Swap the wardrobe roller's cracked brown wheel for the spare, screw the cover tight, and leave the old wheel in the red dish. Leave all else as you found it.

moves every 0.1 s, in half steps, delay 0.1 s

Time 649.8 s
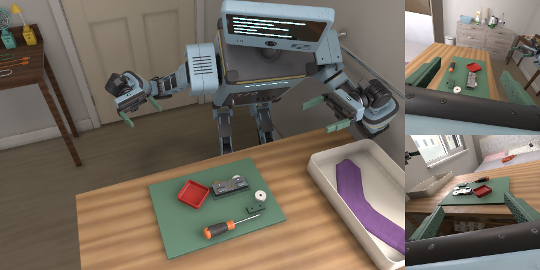C546 R444695464564511424423507437110e445734557 L580662427408513464465508593110e663718477

hold
R500494500 L500494500e506490502
R499480502e499486497 L499478502e512470507
R499464502e498474495 L501462503e515450511
R500452500498500499500e493464495 L501450503498500499500e513440510
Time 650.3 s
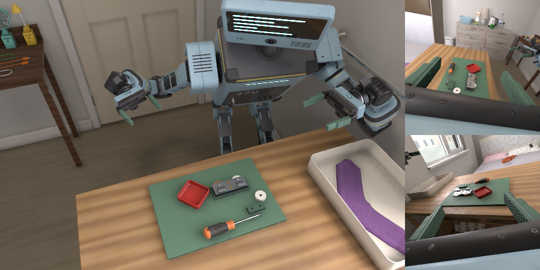C546 R444692464564511424423507437110e445733557 L580658427407513464465508593110e664715477

R500448500e491460496 L500448500e510438507
R500452500e493462497 L500452500e508444506
R501456498e493464495 L501458498e508448508
R501466498502500501500e497468497 L501468498502500501500e508456512
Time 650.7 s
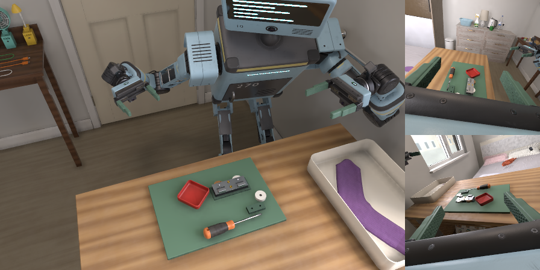C546 R444680464564510424423506437110e443723556 L580646427408513464465509593110e667700479

R500482500e503476497 L501484498e507470514
R500496500 Le505488509
hold
hold
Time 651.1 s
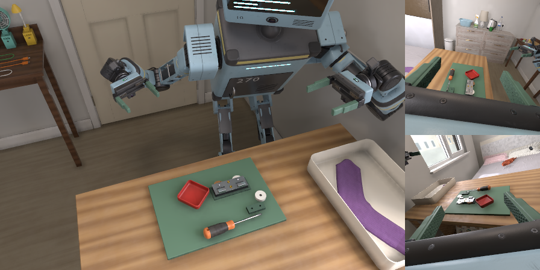C546 R444678464564511424423507437110e444720555 L580645427407513464465508593110e667696481

L502496501
hold
B500499501
B500496502
B500493505
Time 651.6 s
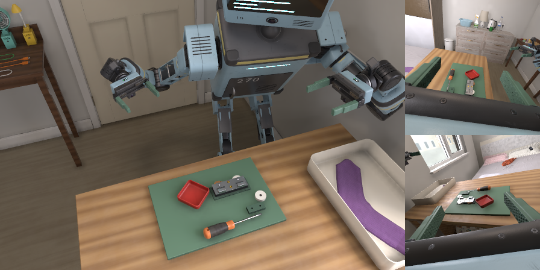C546 R444678464564511424423507436110e443720555 L580644427407513464465508593110e667696481

B499489507
B499485509
B500481511
R498500499 B500478513
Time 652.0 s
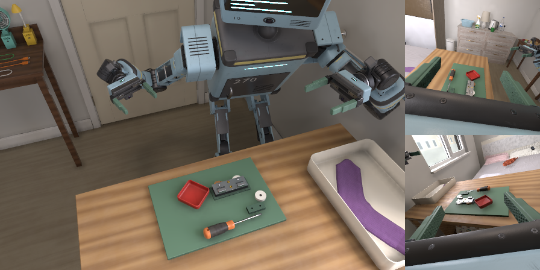C546 R441678461566511425425507435110e437720551 L578644427408513462463508592110e663696484

B499475515
B499472517
B499470519
B499468520
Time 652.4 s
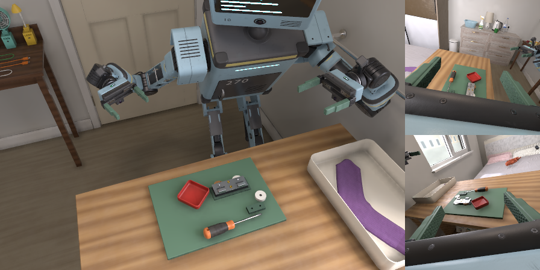C546 R434677454569511429428507431110e425720544 L572644427410513458458508591110e654696488

B499466521
B500464522
B500462523
B499461524
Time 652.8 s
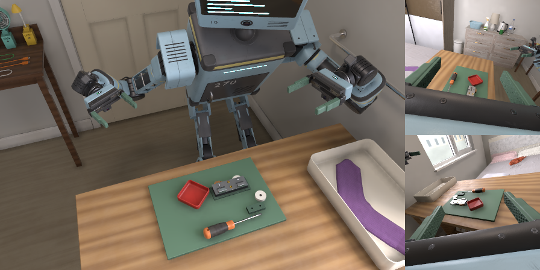C546 R426677444574511433432507427110e410720533 L565644426413513452453508588110e643696492

B499462524
B499462524
B499461524
B500462523
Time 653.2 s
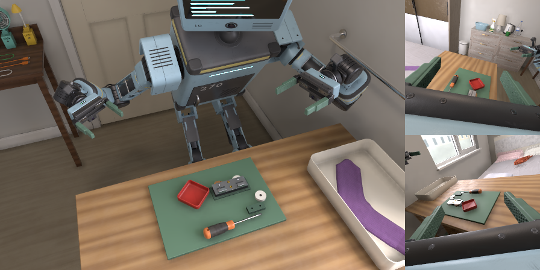C546 R418677434578511438437507422110e399720524 L558644425416513446447508584110e633696496

B500463523
B499464522
B499466521
B499468520
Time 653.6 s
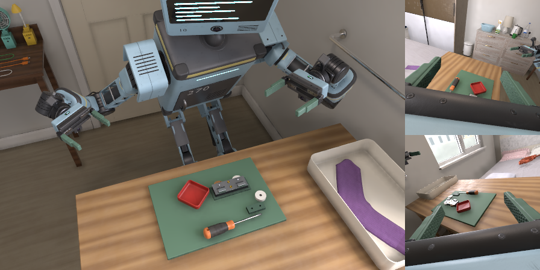C546 R410678422582511444443507418110e384720510 L551644423420513441441508581110e620696499

B499470519
B499473517
B500476515
B500479513
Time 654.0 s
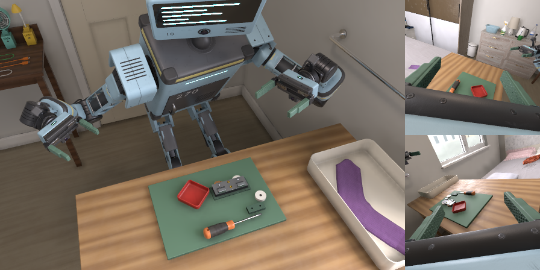C546 R403678412585511449448507415110e372720497 L544644421424513436436508577110e608696501

B500482511
B499485509
B499489507
B500493504
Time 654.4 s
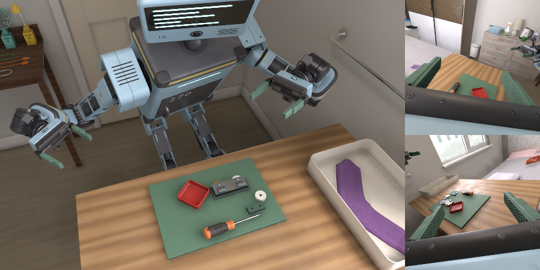C546 R400678406587511452451507413110e367720491 L540644420426513434434508575110e603696502

B500497502
hold
hold
hold
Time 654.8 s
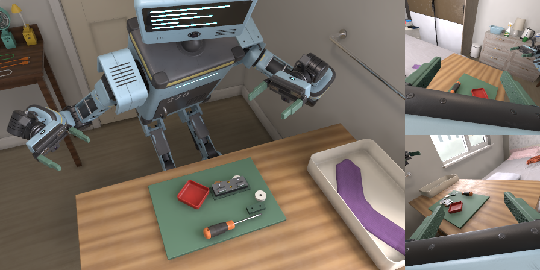C546 R400678405587511452451507413110e366720490 L540644420427513433433508574110e602696502

hold
hold
R500496500 L500496500
R500486500e501490498 L499484502e501484503
R500472500e501478498 L499470502e502468505
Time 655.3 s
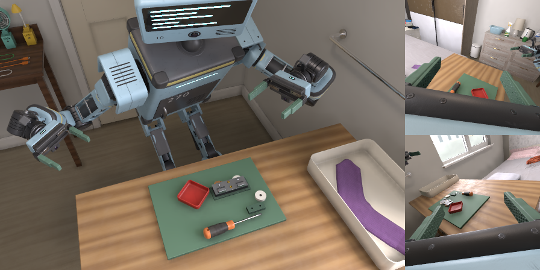C546 R400677405587511452451507413110e366719490 L540644420427513433434508574110e602694502

R499462502e499468497 L499460502498500499500e501456507
R499454502498500499500e495462496 L500454500e501452503
R500448500e494460493 L500448500e500448500
R500450500e495462491 L500450500e499448502
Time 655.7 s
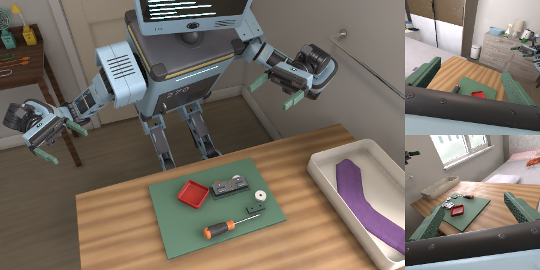C546 R400668405587510452451506413110e365711489 L540634420427512433434509574110e602684503

R500456500e496462494 L499454502e498452504
R500458500e497464497 L500458500e498456504
R500460500e499466497 L500460500e498458506
R500460500e500464496 L500458500498500499500e497456507
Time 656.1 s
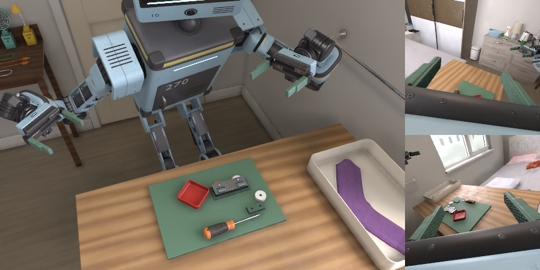C546 R400659405587510452451506413110e364705488 L540625420427512433434509574110e602676503

R500458500e499464497 L499456502e497454507
R500460500e501464498 L499460502e496454509
R499460502e501464498 L499460502e496452509
R499460502498500499500e501464498 L500458500e494452508
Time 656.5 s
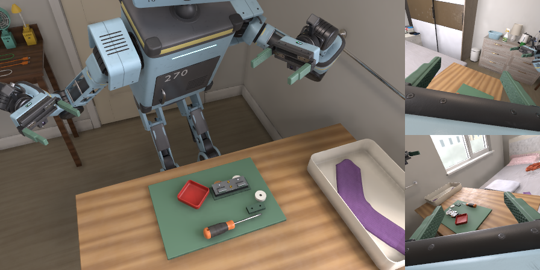C546 R400650405587510452451506413110e364697487 L540615420427512433434509574110e601666505

R500460500e499464497 L500460500e493454510
R500462500e499464497 L500462500e493454512
R500462500e499462497 L500462500e492452514
R500466500502500501500e500462500 L501468498e488456517
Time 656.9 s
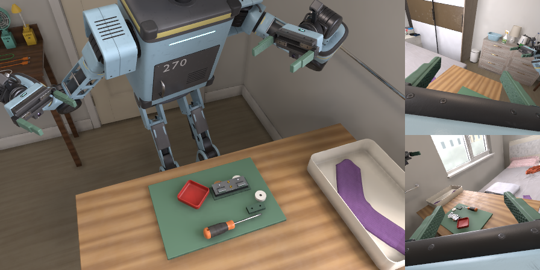C546 R400641406587509452451505413110e364689486 L539606421427512433434509574110e600656507

R501474498e503464503 L502478496502500501500e485460520
R501490498504500502500e502476505 L502494494e488476517
R501500498 L504506495502500501500
L503510497
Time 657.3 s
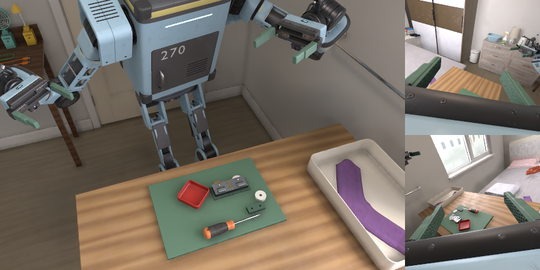C546 R400635405587510452452506413110e365682487 L540601420427512433434509574110e597647511

hold
hold
hold
R500498500
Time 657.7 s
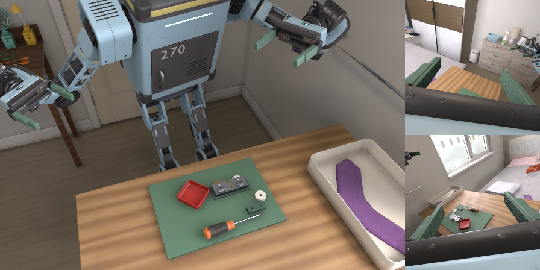C546 R400636405587511452451507413110e364682487 L540603420427513433434508574110e597648511

hold
R503498497500500496500
R506496496501498492500
R509494493503496488500
R513492490502496486500
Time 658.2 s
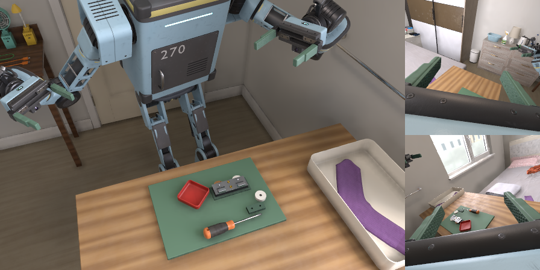C546 R401635405588508453453509412110e365683486 L540603420427513433434508574110e597648511

R514492488502496481500e509508493
R516492487503494477500e510508491
R518488484504492476500e514512487
R521486481505492474500e516512483
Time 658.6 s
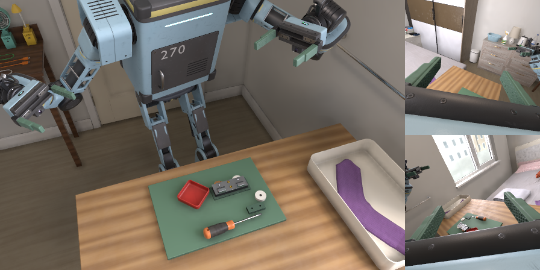C546 R405634402590495457458518411110e368685483 L540602420427513433434508574110e597648511

R522486479507492468500e520514485
R524488475509492465500e522518483
R524486473509490463500e524518480
R526486470512490462500e527516479
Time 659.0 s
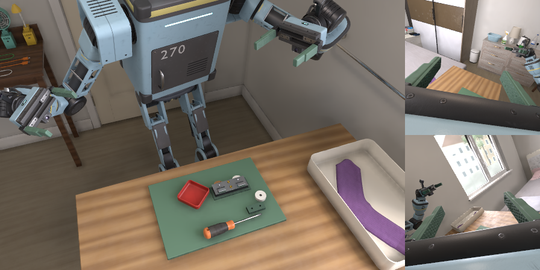C546 R410631397589476462470531410110e372689479 L540603420427513433434508574110e597648511

R528484466515488461500e530516476
R529488462516486457500e531516474
R533492458519486456500e533516473
R535494454523486456500e536516472
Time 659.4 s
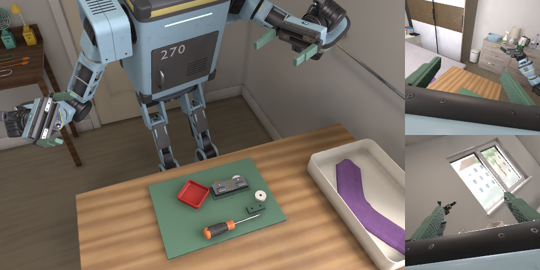C546 R415629390583456466488545412110e377691475 L540602420427513433434508574110e597648511

R539494449525484456500e539516469
R547500446528482455500e540514467
R554504445532480457500e542512468
R562508442535478459500e545510467
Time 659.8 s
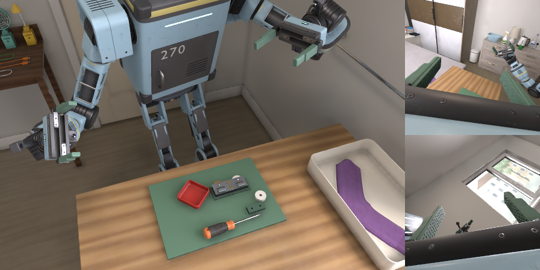C546 R424628379569436466517560422110e385695468 L540602420427513433434508574110e597648511

R574512440536478461500e545508465
R586518441537476464500e545506465
R599526442543472466500e548504464
R612528448546470470500e548502464 L500500500
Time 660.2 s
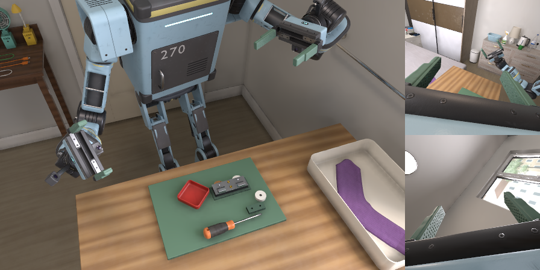C546 R442631365554427457552569449110e398697458 L540602420427513433434508574110e597648511

R626532454546470474500e548500464
R639536464547468481500e549496462
R650540475548466486500e550494465
R662544489548464490500e551490463
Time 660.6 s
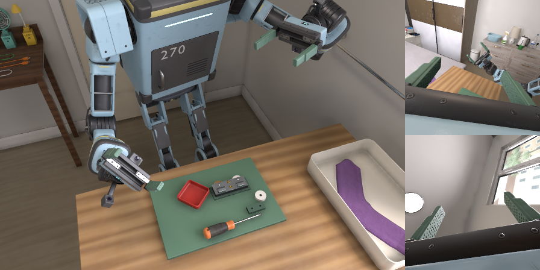C546 R471638355552435445572568489110e410696450 L540602420427513433434508574110e597648511

R670548503548464494500e548488464
R672548519547464503500
R672552535546462509500
R669554547544464514500
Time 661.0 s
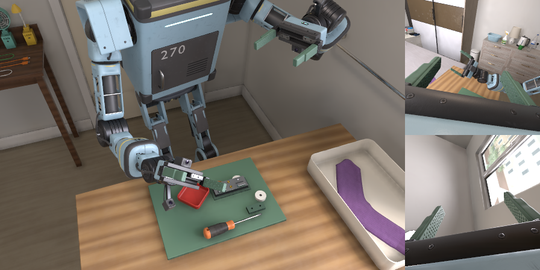C546 R508648357566454441571562532110e421693442 L540602420427513433434508574110e597648511

R663558557540464519500
R652562567536466527500e541466455
R635568571533468534500e539462454
R618572575529468539500e536456452
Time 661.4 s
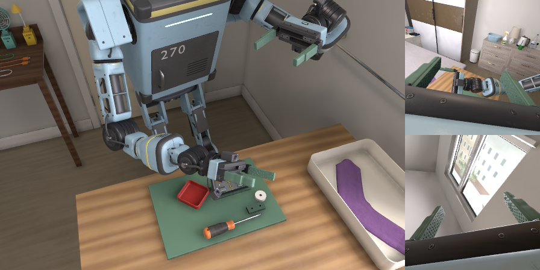C546 R542661370585482451550557565110e431686433 L540602420427513433434508574110e597648511

R597578572525470543500e533452449
R577584570522472546500e530448450
R556588563518474549500e527446453
R534586554514476549500e526444455
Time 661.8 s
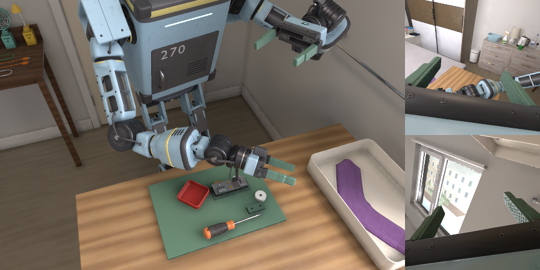C546 R562679385594518470516554583110e438676424 L540602420427513433434508574110e597648511

R512588544512480553500e524444458
R492586534510484552500e520444463
R477578523508486551500e519442465
R463572510507488551500e520444469
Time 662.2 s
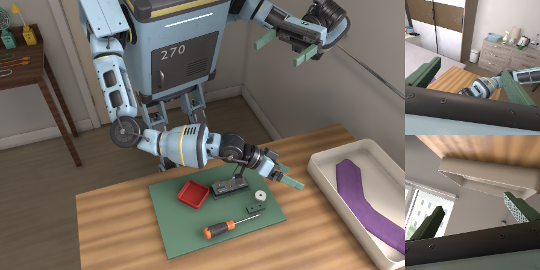C546 R564697394583554486485546587110e443664416 L540602420427513433434508574110e597648511

R452564499507490551500e518446473
R445554492506492548500e517446475
R439544485504496545500e514448478
R435534479503498543500e512450481
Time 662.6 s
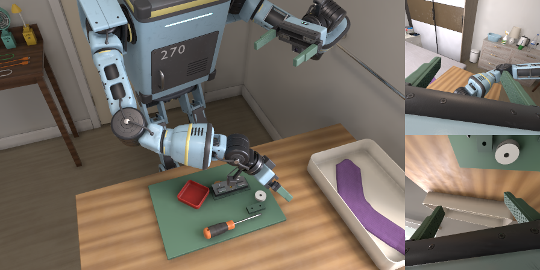C546 R555709393562578493466535587110e445656411 L540602420427513433434508574110e597648511

R432524475505500539500e511452485
R433516473504502537500e508456486
R435508470505502535500e507458488
R436504471504502532500e507462490
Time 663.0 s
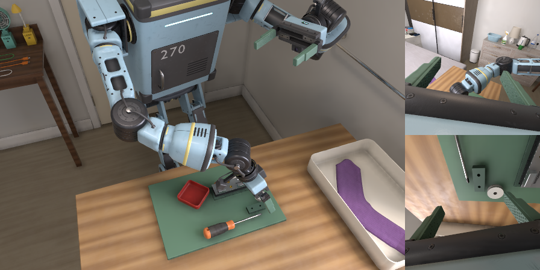C546 R540714388537593496458521588110e447645408 L540602420427512433434508574110e597648511

R443494471503504528500e506462492
R446492475502506525500e505466493
R451492477502504520500e502470494
R457488477503504519500e502474494
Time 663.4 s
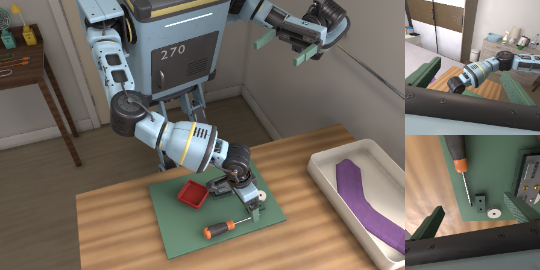C546 R526714382515599498458508590110e448636405 L540602420427513433434508574110e597648511

R461488479504506517500e504476495
R467490486503504514500e503482497
R475486487500502511500e501482498
R481490489501502507500e501488498
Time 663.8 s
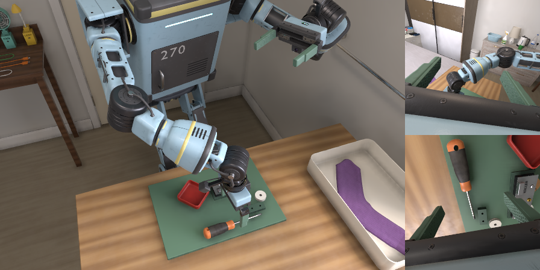C546 R519712378504600499460502592110e448632405 L540602420427513433434508574110e597648511

R485496494502502505500e501494498
R493498495
R498498499
hold
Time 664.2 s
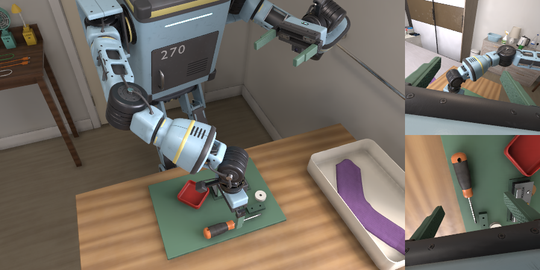C546 R516710376500600500461500592110e448631404 L540602420427513433434508574110e597648511

hold
hold
R502522494499502502460
R504546491499502502460
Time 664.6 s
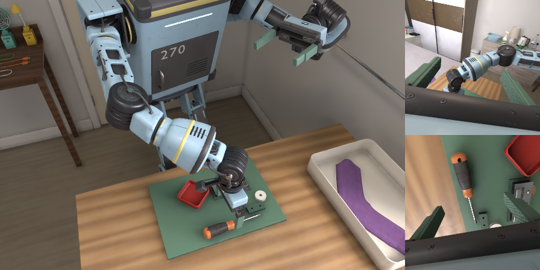C546 R516710376500600500461500592107e448630404 L540602420427513433434508574110e597648511

R507572490500502500460
R506580485500504500464
R505570489
R502546494
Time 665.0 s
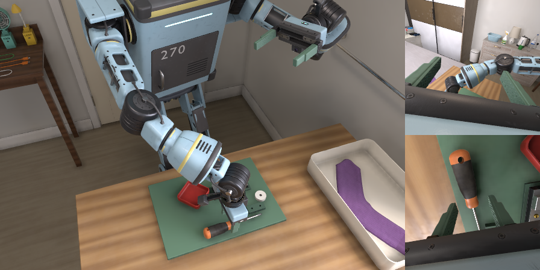C546 R517727373499600501463499593050e457643411 L540602420427513433434508574110e597648511

R501526498
R500516500
hold
hold
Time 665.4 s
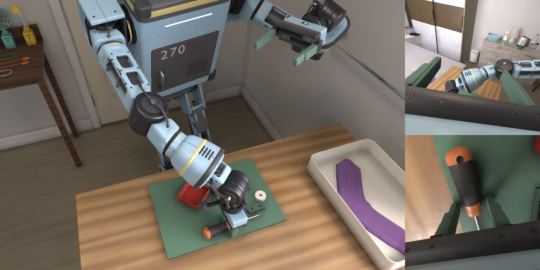C546 R517731373499600500463500593050e459646413 L540602420427513433434508574110e597648511

R500500500500500500460
R500500500500500500460
R500500500500500500460
R502500501500500500466
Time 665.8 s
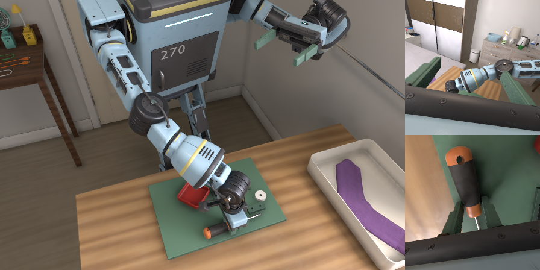C546 R517731373499600500463500593028e459646413 L540602420427513433434508574110e597648511

hold
hold
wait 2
R500488500 L500506500503502499460
R500474500 L500514500504504495500
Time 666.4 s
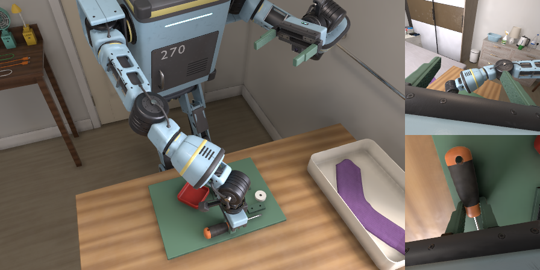C546 R517731373499600500463500593026e458645413 L540603420427513433434508574110e597648511

R496456505497494501500e474460474 L500524500504508491500
R493448517497484503500e464450467 L500534500506512485500
R486452533494466504500e454448465 L502546501510516482500
R479464550491452505500e452452469 L504554502511520479500
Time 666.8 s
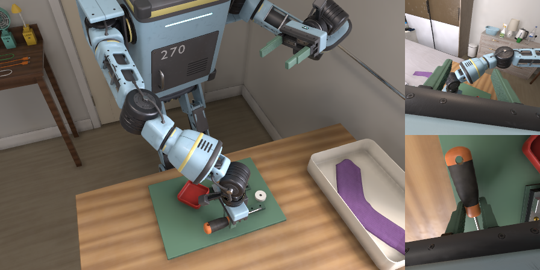C546 R517723375499600498458501591026e454638408 L540607420424520438439510578070e597647510

R477468560487442505500e456452475 L504556502512522477500
R476472566486436507500e464456482 L504560502513522475500
R475476568486434507500e471460486 L504564502513522475500
R476474566486434507500e478460491 L506562502513522475500
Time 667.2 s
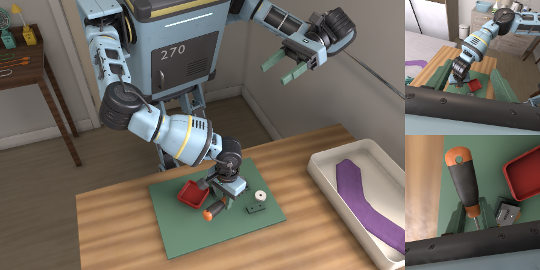C546 R512716387497599488425506566026e444628403 L541620420420538453453511588070e596645507

R475474568486434507500e483460493 L506562502513522475500
R476472566486436507500 L506558501513520475500
R476476570485436509500 L508564501514520473500
R480474567486436507500 L508560501513522475500
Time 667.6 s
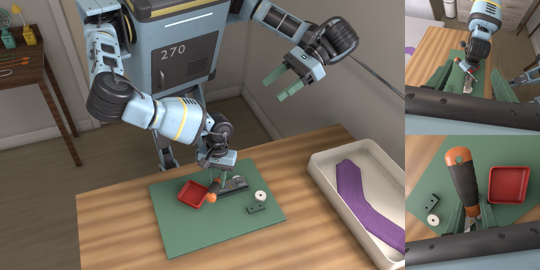C546 R507710401501597476403507521026e440620401 L542633420423556470470510595070e594642502

R485474561487434505500 L507560503513522475500
R491474553486436503500e499466502 L506558502513522475500
R506474537483438493500e495468502 L506554502511518479500
R521476522484438487500 L502550501508516482500
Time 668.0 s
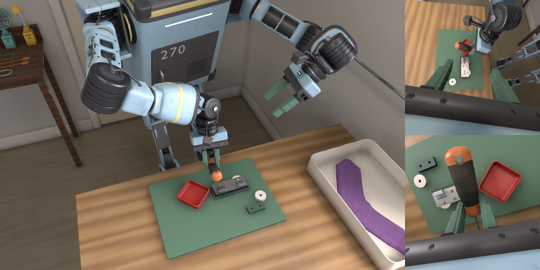C546 R504704415511594468404502473026e439613401 L544646420432572488488505599070e591639496

R531476509485438480500 L498544499506512485500
R536476502485440478500 L492540499505508489500
R538474503486440477500 L487534501503504493500
R539474506484438476500 L484528502
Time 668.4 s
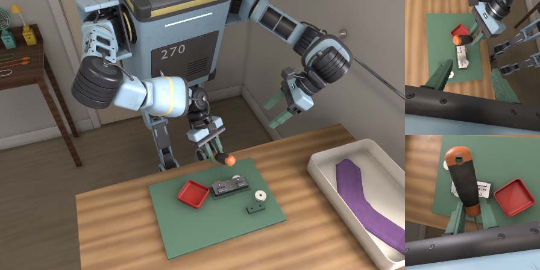C546 R511699418542585469431507428026e432609400 L543657420440580499498500600070e588640493

R537474505484438476500 L482526501
R534474506486440477500 L481526498
R534474508486442477500 L481526498
R530476506487446479500 L483522499
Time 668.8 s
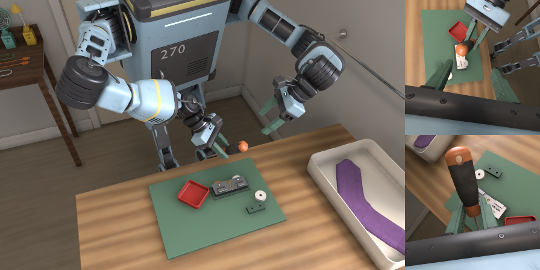C546 R519693419567573485472506404026e424609399 L539663421441580499498500600070e587643493

R522482505489458485500 L485520500
R514488504492472488500 L488516502
R507494503496486494500 L491512501
L494506499
